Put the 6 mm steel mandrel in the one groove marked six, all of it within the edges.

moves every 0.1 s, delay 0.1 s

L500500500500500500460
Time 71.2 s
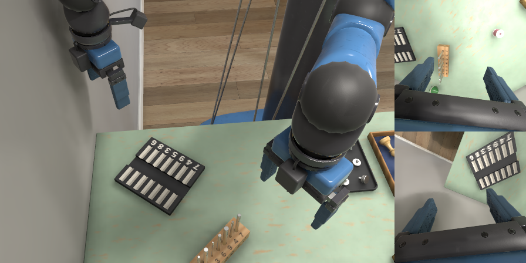C553 R457634381500600500564500423094e494586451 L539627317500600500564500423094e573593385

L496502499498500502460
L490505498496499505460
L482509497492498508500
L475512495489498511460
L472514494487498513461
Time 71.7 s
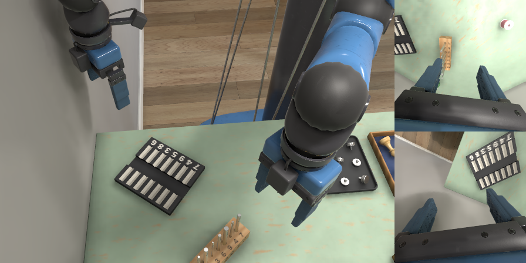C553 R457634381500600500564500423094e494586451 L533630315491599491565499424058e574594388

L471515494487497514500
L471517494487497515500
L472518494486498514500
L474520494486498514500
L476522494487498515500
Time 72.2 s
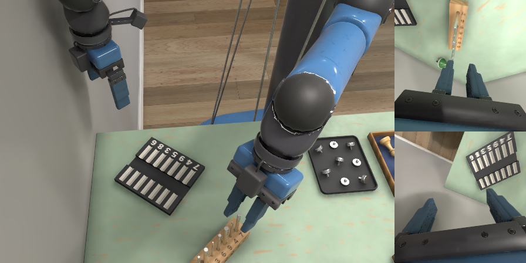C553 R457634381500600500564500423094e494586451 L517640312467589467569499428027e578596398

L481521496488498513500
L488518498491498509500
L495511500494499506500
L499504500
hold
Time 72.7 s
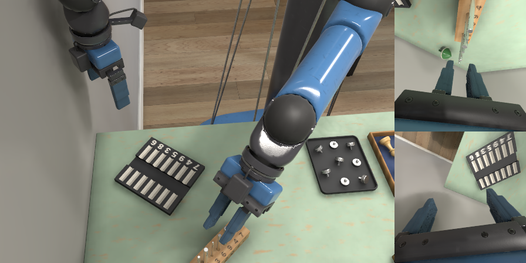C553 R457634381500600500564500423094e494586451 L510649311454575453571500430027e582596404

L500500500
hold
L500507501
L500516501
L499518500
L500514500
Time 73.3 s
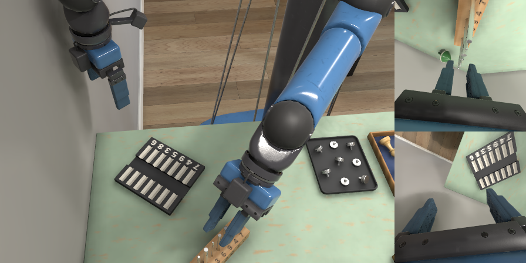C553 R457634381500600500564500423094e494586451 L510654311453575453571500430027e582596404

L500508500
L500503500
hold
L501499501500500500473
hold
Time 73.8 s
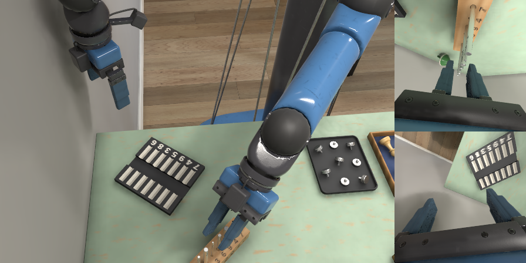C553 R457634381500600500564500423094e494586451 L510657311453575453571500430027e581596403

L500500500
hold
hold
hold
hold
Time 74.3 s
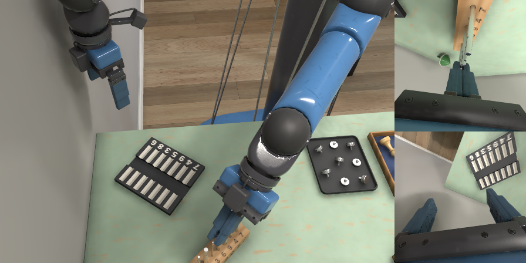C553 R457634381500600500564500423094e494586451 L510657311453575453571500430005e582596403

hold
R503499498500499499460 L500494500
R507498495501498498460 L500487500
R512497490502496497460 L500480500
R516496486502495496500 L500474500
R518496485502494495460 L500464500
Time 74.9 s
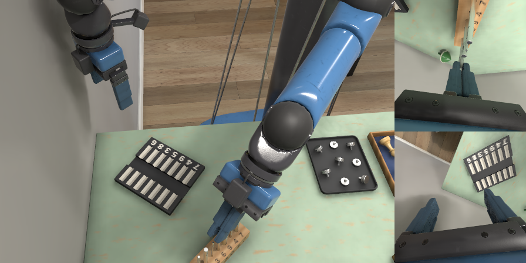C553 R460633378503600501566499425078e494585448 L510652311453575453571500430006e582596404

R518495485502494495462 L499459503499500500500
R518495485502495496500 L495466519493499503500
R517496485502495496500 L490477536487499506500
R518496486502494495500 L488484546483499508500
R518495487502494495500 L488487548482499508500
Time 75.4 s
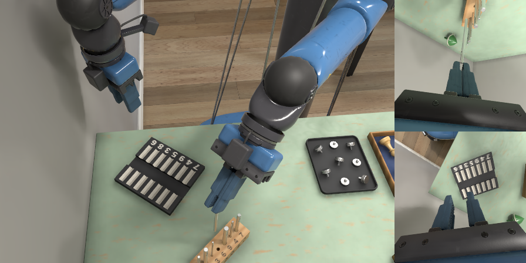C553 R469631369511599507574496433026e494579439 L508634319451568445572496431005e589596412

R517496488501495496500 L488490543484500508500
R515498489501496496500 L489492538487501507500
R513499489502496496500 L489494536488500506500
R514499489502496496500 L489495535487500506500
R515499490501496496500 L489495536486500507500
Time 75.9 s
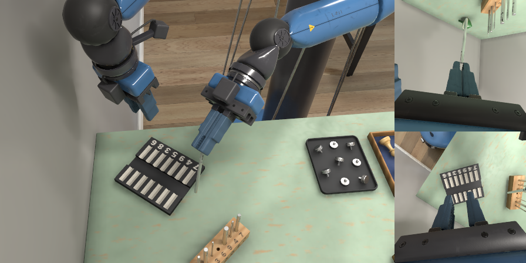C553 R478630364518598511579492439026e494574432 L503629340445545429574487434005e607593416

R517501491501495496500 L488494540485500507500
R519502492502494496500 L487493544484499508500
R517503494502496497500 L488493540485499508500
R511504497501497497500 L490494532488500506500
R506502499 L493497519493500503500
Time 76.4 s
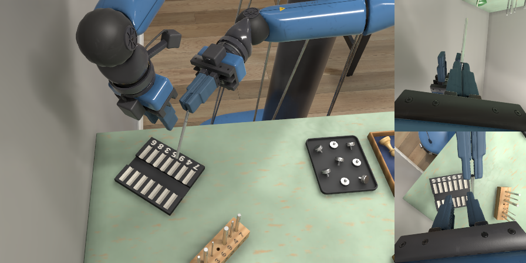C553 R488631358524596517584488447026e496568425 L496625364442513420577479440005e606593403

hold
R500500501 L500500500
hold
hold
hold
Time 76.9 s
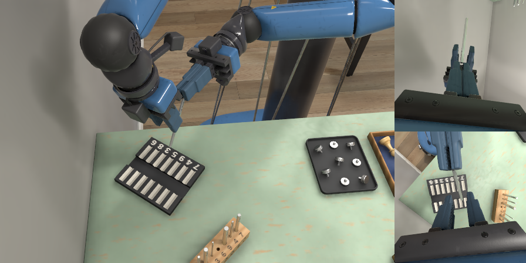C553 R489631358525595517585487448026e496567424 L495625369441506419578478441005e603594401

R504507505502500499500
R507512510504500498500
R507511510503500499500
R505507507502500499500
R503503503
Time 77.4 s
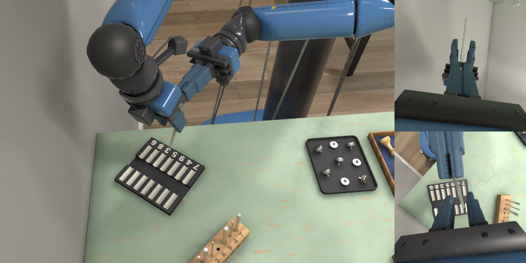C553 R491635360527594520584487448026e497568425 L495625369441506419578478441005e603594401

hold
hold
R500500500500500500474
hold
hold
hold
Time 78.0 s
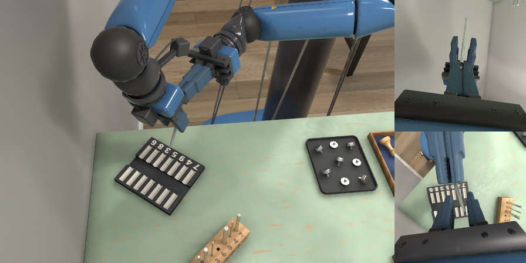C553 R492636361528594522584487448026e497568425 L495625369441506419578478441005e603594401

R500499500
hold
hold
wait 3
L500500500500500500529
hold
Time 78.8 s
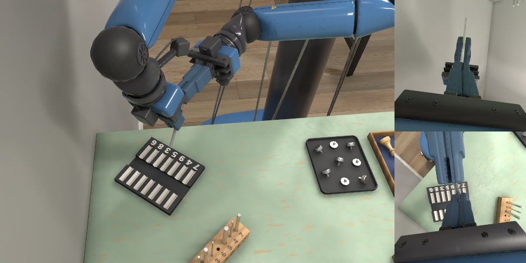C553 R492636361528594522584487448004e497568425 L495625369441506419578478442005e603594401

hold
hold
hold
hold
L504496503
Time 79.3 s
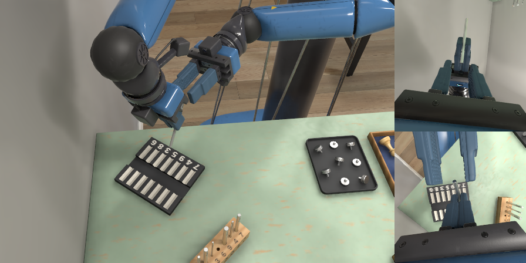C553 R492636361528594522584487448004e497568425 L495625369441506419578478442034e603594401

L512489507
R498502501499500501500 L521486506
R494507501496500503500 L527486502
R488513502493501507500 L526489499
R481520503489502510500 L519493498
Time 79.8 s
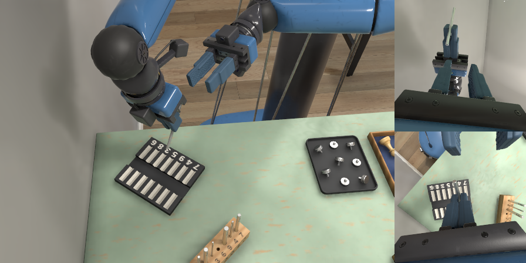C553 R490638362524595518585488448004e497570426 L504619371441507419578478441034e611592398

R476523504486502511500 L511496498
R474525504485501512500
R475526504485501512500
R476527503486502512500
R478528503486502512500
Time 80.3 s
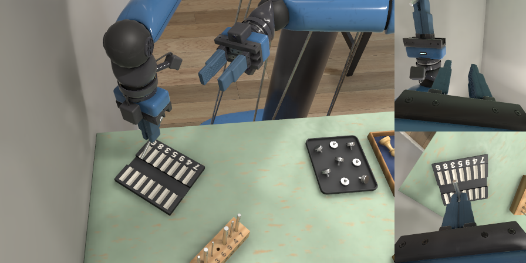C553 R477652364503600492585493448004e499582442 L508617370441506419578478441034e616590396

R480529502485502513500
R482530502485502513500
R484532502485502512500
R488529502487501510500
R493520502491501508500
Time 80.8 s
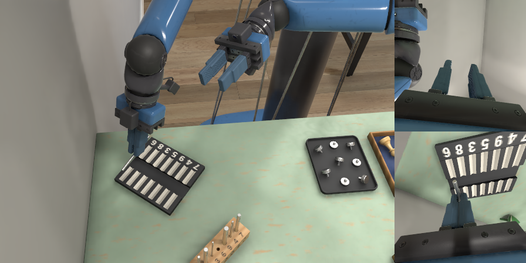C553 R467669365480592467584499446004e503590456 L509617370441506419578478442034e616590396

R497512501495501505500
hold
R500501500499500500500
hold
hold
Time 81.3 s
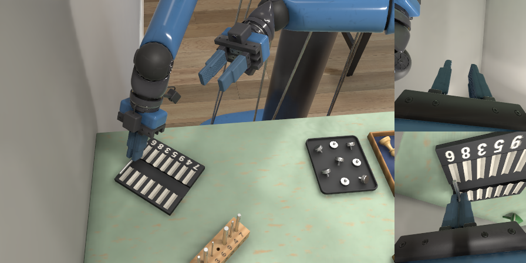C553 R465673365474588461584500445004e504591459 L509617370441506419578478442034e616590396

R501508501
R501516501
R500515500
R500509499
R500505500
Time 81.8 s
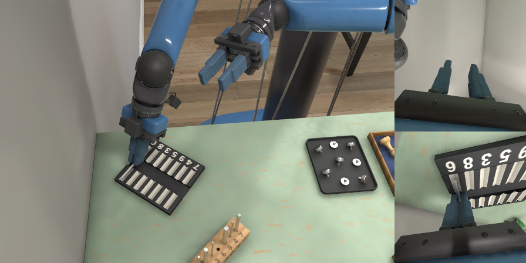C553 R465678366474588460584500445004e503590456 L509617370441506419578478442034e616590396

hold
hold
R500500501500500500522
hold
hold
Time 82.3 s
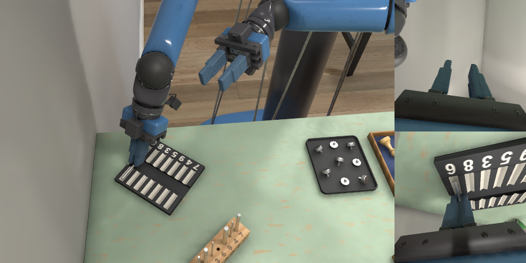C553 R466679366474588460584500445004e503590456 L509617370441506419578478442034e616590396

hold
hold
hold
hold
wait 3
R500498500500500500516
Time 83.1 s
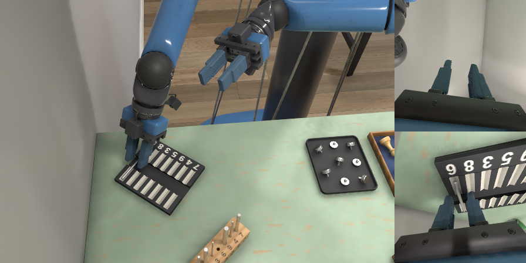C553 R465679366474588460584500445027e503590456 L509617370441506419578478442034e616590396

R501491500
R502481502500500500516
R503469505
R504462506
R504467506
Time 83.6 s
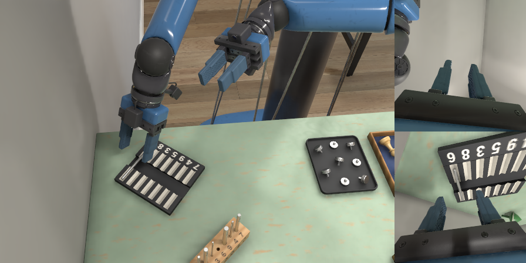C553 R466669367474588460584500445056e505592461 L508617370441506419578478442034e616590396

R503477504
R501488501
R500496500 L500500500
hold
hold
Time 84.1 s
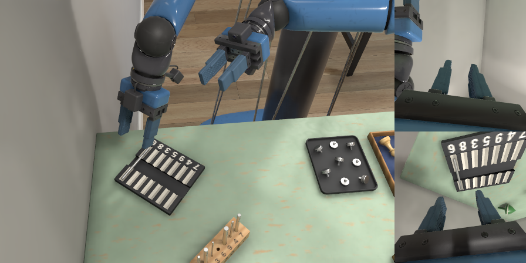C553 R467660368474588460584500445056e507593466 L509617370441506419578478442034e616590396

hold
hold
hold
hold
hold
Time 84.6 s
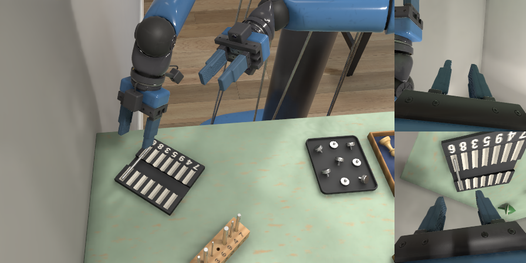C553 R467660369474588460584500445056e507593466 L509617370441506419578478442034e616590396

hold
hold
hold
hold
hold
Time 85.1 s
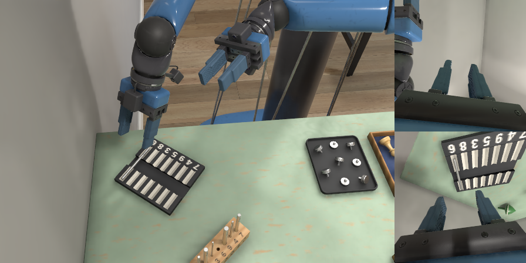C553 R467660369474588461584500445056e507593466 L509617370441506419578478442034e616590396

done
